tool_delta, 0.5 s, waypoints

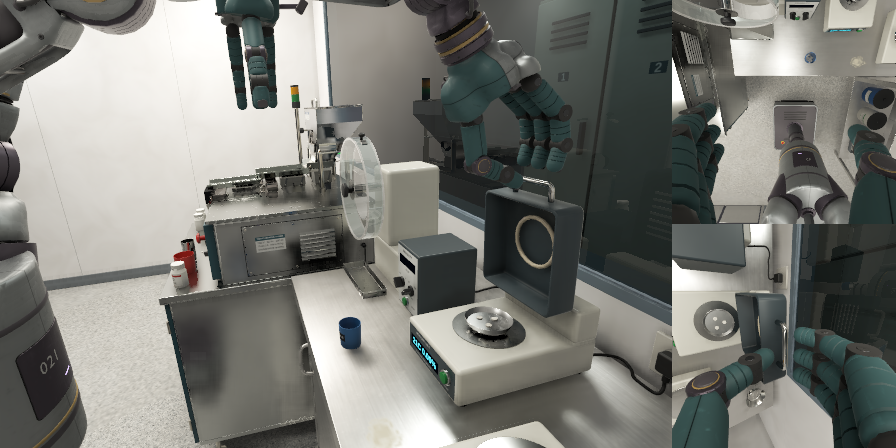R 337 129 690, 52 84 14, 81 -54 22, 30, tips 0 -31 232, 37 27 235, 0 27 235, -37 27 235. L -167 -24 868, 0 100 0, 23 0 -97, 202, tips 0 120 232, 37 -117 234, 0 -117 234, -37 -117 234. Camera 543, -2 30 95, 100 6 0

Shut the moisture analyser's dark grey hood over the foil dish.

R499501532499500500484t500507500i500491500m500491500r500491500
